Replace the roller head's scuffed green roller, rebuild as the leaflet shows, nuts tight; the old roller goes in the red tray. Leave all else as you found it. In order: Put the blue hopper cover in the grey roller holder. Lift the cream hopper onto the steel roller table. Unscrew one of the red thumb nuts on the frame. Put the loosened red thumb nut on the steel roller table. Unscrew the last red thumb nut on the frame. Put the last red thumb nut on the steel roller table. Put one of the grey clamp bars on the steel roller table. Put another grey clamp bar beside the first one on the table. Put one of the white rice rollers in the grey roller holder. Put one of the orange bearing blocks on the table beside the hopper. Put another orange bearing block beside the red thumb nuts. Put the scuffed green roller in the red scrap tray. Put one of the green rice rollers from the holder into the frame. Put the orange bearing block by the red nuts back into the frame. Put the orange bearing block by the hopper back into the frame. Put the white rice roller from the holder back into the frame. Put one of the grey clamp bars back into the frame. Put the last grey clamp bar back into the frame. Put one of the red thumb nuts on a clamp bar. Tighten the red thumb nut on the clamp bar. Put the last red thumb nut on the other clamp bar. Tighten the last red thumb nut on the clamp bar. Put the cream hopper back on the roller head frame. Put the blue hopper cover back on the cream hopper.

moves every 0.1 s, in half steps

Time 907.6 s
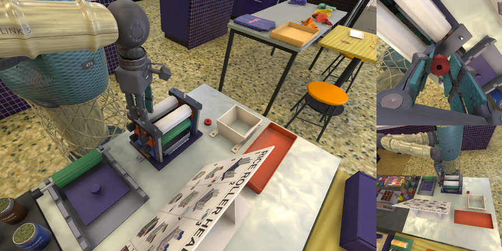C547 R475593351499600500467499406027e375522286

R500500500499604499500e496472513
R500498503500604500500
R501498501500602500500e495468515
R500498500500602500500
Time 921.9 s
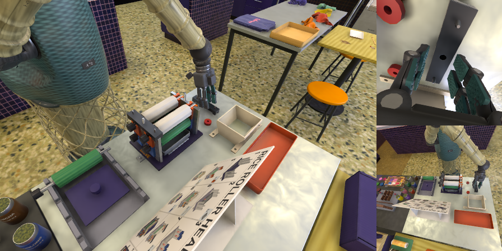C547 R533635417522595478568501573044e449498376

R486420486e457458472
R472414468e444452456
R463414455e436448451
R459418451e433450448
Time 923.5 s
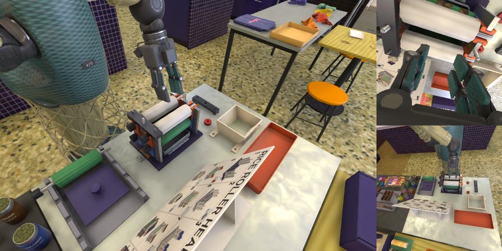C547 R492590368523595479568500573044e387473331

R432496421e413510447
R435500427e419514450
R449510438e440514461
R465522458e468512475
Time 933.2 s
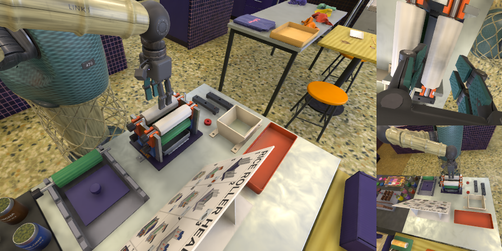C547 R484599373500600500426500568052e394509300

R503538503
R501544501e517518498
R500540500e514520495
R499532501500502500500
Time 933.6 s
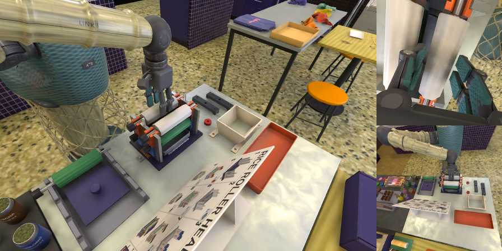C547 R484607373500600500426500568052e397512299

R499524501
R501512501
hold
hold
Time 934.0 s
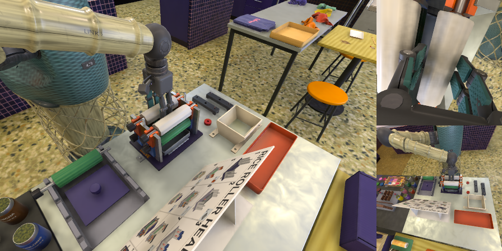C547 R484611374500600500427500568052e398513299

R500500500500500500460
R499500501500500500460
R499500501500500500460
R500498500500500500490
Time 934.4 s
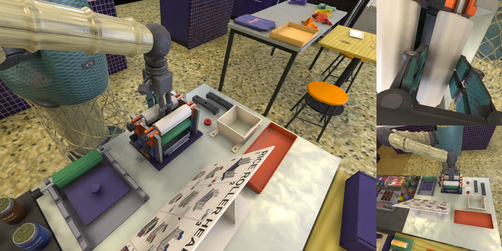C547 R484611374500600500427500568045e398513299

R500498500500500500490
R500500500500500500490
hold
hold
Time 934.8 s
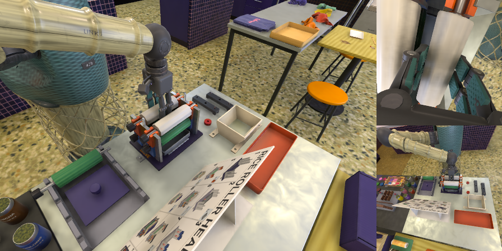C547 R484611374500600500427500568045e398513299

hold
hold
R500472500
R500442500e480482502
R497414494e469474502
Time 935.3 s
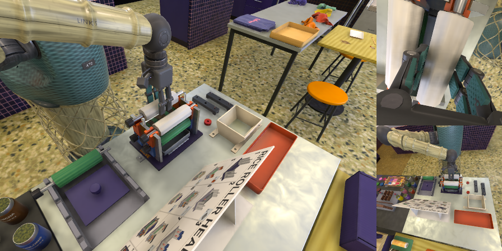C547 R484603373500600500427500568045e396511299

R493404484e459474498
R485422453e442486483
R475454422e428508469
R468482400e420522460
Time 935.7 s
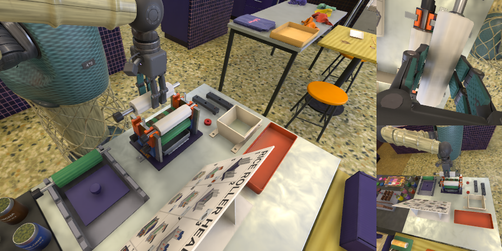C547 R481590364500600500427500568045e384509296

R465494395e420530460
R467498396e423532463
R467500399e427532467
R467504399e430534470
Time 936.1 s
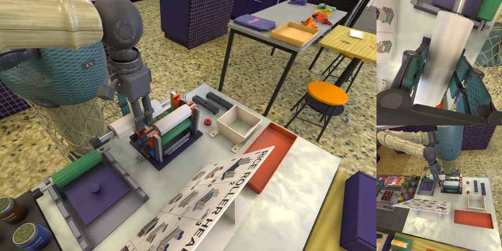C547 R474589341500600500427500568045e367516287

R467514399499498501500e434538472
R471532403e441542473
R472546407e447544476
R472556413e451546478
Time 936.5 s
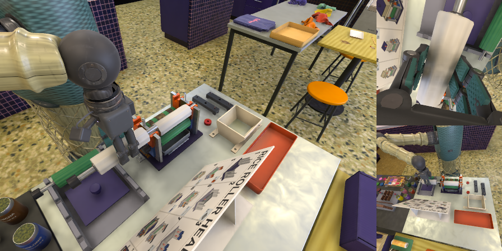C547 R467597317499600500426499568045e354525281

R473560417499500499500e454546481
R475566419e459544484
R475568422e464544485
R477574433e473544487
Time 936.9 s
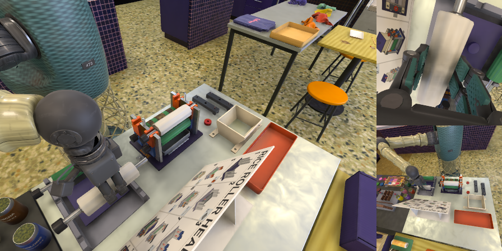C547 R461612300500600500426499568045e345536277

R483580447e483540488
R491570470e495530491
R497550491
R500528503
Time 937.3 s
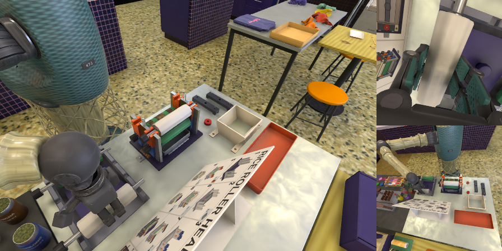C547 R459626294500600500426500568045e343542275

R501512504
hold
hold
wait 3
R500494503
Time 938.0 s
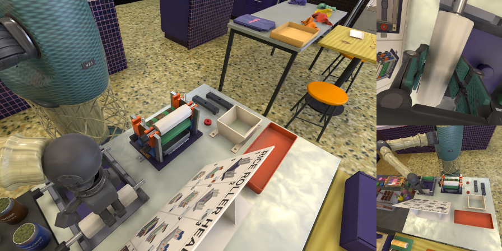C547 R459627294500600500426500568045e343543275

hold
hold
hold
R500528503
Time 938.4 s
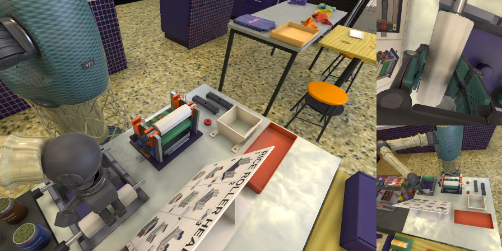C547 R459626294500600500426500568045e343542275

R499556501500502500500
R500548500
R500526500500502500512
hold
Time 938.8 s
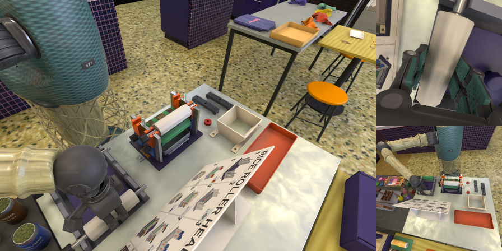C547 R459635294500600500427500568049e345544275

hold
hold
hold
hold
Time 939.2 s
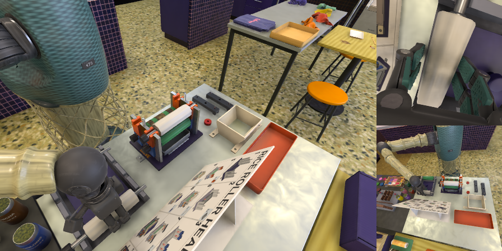C547 R459636294500600500427500569057e345545275

hold
hold
hold
hold
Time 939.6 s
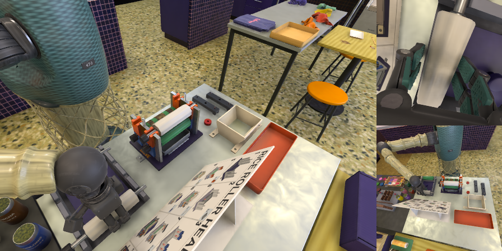C547 R459636294500600500427500569057e345545275

hold
R499486501e494504500
R500472500
R501460501
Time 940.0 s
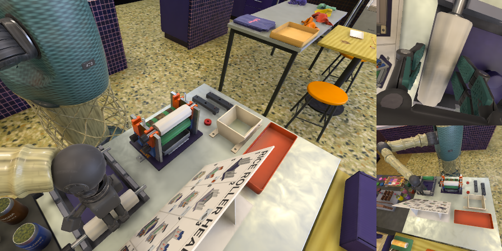C547 R459634294500600500427500569057e344545275

R501452504500502500486
R503446514500516500500
R504446527500530500500e500480506
R506450541500536500500e510476507
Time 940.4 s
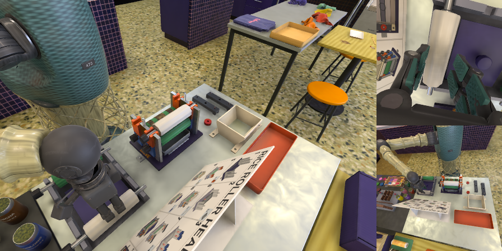C547 R459622297500600500435500576043e343540276

R509454550500538500500e517472509
R510456557500540500500e521468510
R510458560501540501500e521468510
R509458561501538501500e522468512
